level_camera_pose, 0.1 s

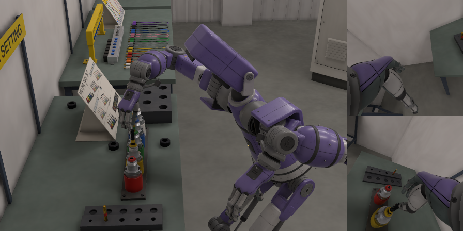R -187 958 1579, -4 100 -4, -49 -5 -87, 23, tips 15 28 124, 24 68 125, 6 65 125, -10 41 60. L 194 894 1018, 0 100 0, 83 0 55, 96, tips 15 12 123, 21 -106 124, 4 -106 125, -13 -107 122. Base. Camera 1217, -1 50 86, 100 1 0
R453740645496600496451495413023t500500500i500500500m500500500r500500500 L548724504500600500583500555096t500500500i500500500m500500500r500500500 B500500500

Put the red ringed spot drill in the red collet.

R450737632497600497449496414025t500499500i500499501m501502500r500499506
